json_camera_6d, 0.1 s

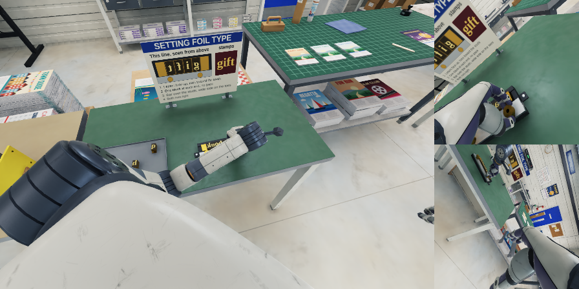R 524 215 389, 34 33 88, -41 -79 45, 96, tips 15 -12 123, 21 106 124, 4 106 125, -13 107 122, -28 104 102. L 96 6 738, 0 59 80, 22 79 -58, 20, tips 15 -30 124, 24 -64 125, 6 -64 125, -9 -40 64, -21 -39 57. Base. Head 37 54. Camera 649, 0 -59 -81
{"right": {"position": [0.524, 0.215, 0.389], "rotation": [-0.847, 0.514, 0.132, -0.410, -0.792, 0.454], "gripper": 0.096, "thumb": [0.015, -0.012, 0.123], "index": [0.021, 0.106, 0.124], "middle": [0.004, 0.106, 0.125], "ring": [-0.013, 0.107, 0.122], "little": [-0.028, 0.104, 0.102]}, "left": {"position": [0.096, 0.006, 0.738], "rotation": [0.975, -0.177, 0.132, 0.220, 0.785, -0.579], "gripper": 0.020, "thumb": [0.015, -0.030, 0.124], "index": [0.024, -0.064, 0.125], "middle": [0.006, -0.064, 0.125], "ring": [-0.009, -0.040, 0.064], "little": [-0.021, -0.039, 0.057]}, "base": [0.000, 0.000, 0.000], "head": [0.646, 0.938]}

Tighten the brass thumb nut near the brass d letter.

{"right": {"position": [0.524, 0.215, 0.389], "rotation": [-0.847, 0.514, 0.132, -0.410, -0.792, 0.453], "gripper": 0.096, "thumb": [0.015, -0.012, 0.123], "index": [0.021, 0.106, 0.124], "middle": [0.004, 0.106, 0.125], "ring": [-0.013, 0.107, 0.122], "little": [-0.028, 0.104, 0.102]}, "left": {"position": [0.096, 0.006, 0.738], "rotation": [0.988, -0.121, 0.091, 0.152, 0.795, -0.587], "gripper": 0.005, "thumb": [0.017, -0.048, 0.118], "index": [0.022, -0.053, 0.122], "middle": [0.006, -0.053, 0.121], "ring": [-0.009, -0.040, 0.061], "little": [-0.020, -0.040, 0.055]}, "base": [0.000, 0.000, 0.000], "head": [0.648, 0.935]}
